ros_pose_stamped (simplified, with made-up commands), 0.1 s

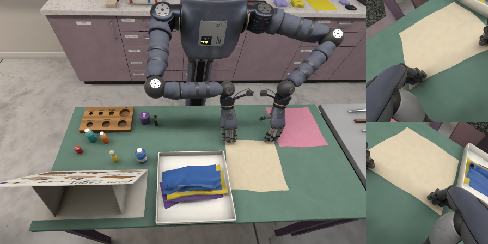R 444 98 25, -11 19 -98, 99 -1 -11, 96, tips 15 -12 123, 21 106 124, 3 104 126, -13 107 121, -28 103 103. L 446 264 24, -12 -18 -98, -99 1 12, 96, tips 15 12 123, 21 -106 124, 4 -103 125, -13 -107 121, -28 -105 102. Base. Camera 978 -197 826, -59 6 -80, 6 100 3
right_pose: {position: {x: 0.4443, y: 0.0978, z: 0.0250}, orientation: {x: -0.710, y: -0.696, z: -0.028, w: 0.108}}
right_gripper: {position: 0.0960}
right_thumb: {thumb_x: 0.0155, thumb_y: -0.0117, thumb_z: 0.1231}
right_index: {index_x: 0.0214, index_y: 0.1057, index_z: 0.1240}
right_middle: {middle_x: 0.0026, middle_y: 0.1039, middle_z: 0.1259}
right_ring: {ring_x: -0.0127, ring_y: 0.1067, ring_z: 0.1215}
right_little: {little_x: -0.0279, little_y: 0.1032, little_z: 0.1029}
left_pose: {position: {x: 0.4457, y: 0.2643, z: 0.0245}, orientation: {x: 0.704, y: -0.702, z: 0.022, w: 0.108}}
left_gripper: {position: 0.0960}
left_thumb: {thumb_x: 0.0149, thumb_y: 0.0120, thumb_z: 0.1231}
left_index: {index_x: 0.0209, index_y: -0.1058, index_z: 0.1242}
left_middle: {middle_x: 0.0041, middle_y: -0.1025, middle_z: 0.1252}
left_ring: {ring_x: -0.0129, ring_y: -0.1073, ring_z: 0.1212}
left_little: {little_x: -0.0280, little_y: -0.1048, little_z: 0.1018}
base: {forward: 0.0000, left: 0.0000, turn_left: 0.000}

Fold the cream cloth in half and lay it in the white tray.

right_pose: {position: {x: 0.4447, y: 0.0977, z: 0.0343}, orientation: {x: -0.711, y: -0.695, z: -0.027, w: 0.106}}
right_thumb: {thumb_x: 0.0155, thumb_y: -0.0118, thumb_z: 0.1230}
right_index: {index_x: 0.0218, index_y: 0.1060, index_z: 0.1240}
right_middle: {middle_x: 0.0025, middle_y: 0.1033, middle_z: 0.1262}
right_little: {little_x: -0.0282, little_y: 0.1045, little_z: 0.1020}
left_pose: {position: {x: 0.4453, y: 0.2643, z: 0.0342}, orientation: {x: 0.704, y: -0.702, z: 0.025, w: 0.104}}
left_thumb: {thumb_x: 0.0150, thumb_y: 0.0121, thumb_z: 0.1231}
left_index: {index_x: 0.0217, index_y: -0.1061, index_z: 0.1240}
left_middle: {middle_x: 0.0041, middle_y: -0.1038, middle_z: 0.1256}
left_little: {little_x: -0.0279, little_y: -0.1049, little_z: 0.1017}
